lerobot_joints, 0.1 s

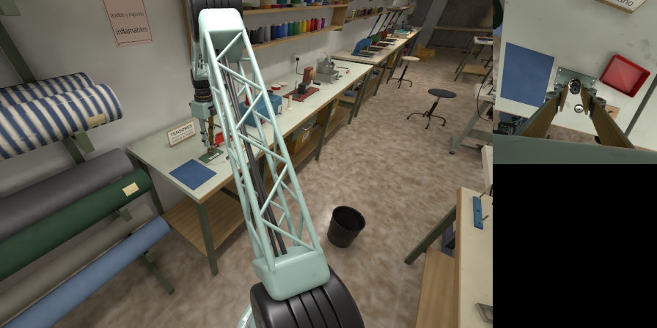R joints 33 50 78 0 51 138, 803 -506 980, 0 0 -100, 15 -99 0, 34. Torso joints 165. Camera 33 142 1607, 48 -61 -62, -79 -62 0
{"j1.pos": 33.2, "j2.pos": 50.1, "j3.pos": 78.4, "j4.pos": 0.0, "j5.pos": 51.4, "j6.pos": 138.2, "grip.pos": 19, "t1.pos": 165.2}

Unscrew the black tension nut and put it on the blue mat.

{"j1.pos": 33.2, "j2.pos": 50.0, "j3.pos": 78.4, "j4.pos": 0.0, "j5.pos": 51.4, "j6.pos": 158.6, "grip.pos": 19, "t1.pos": 165.2}
